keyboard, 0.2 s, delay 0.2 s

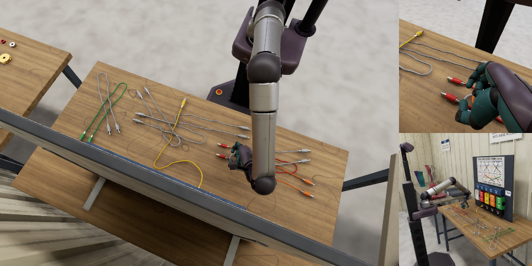R 127 935 264, -46 88 12, 26 0 97, 13, tips 17 27 107, 17 67 108, 6 43 74, -10 41 66, -22 39 60. Base. Camera 998, 0 93 37, 100 0 0

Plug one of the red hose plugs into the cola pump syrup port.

-
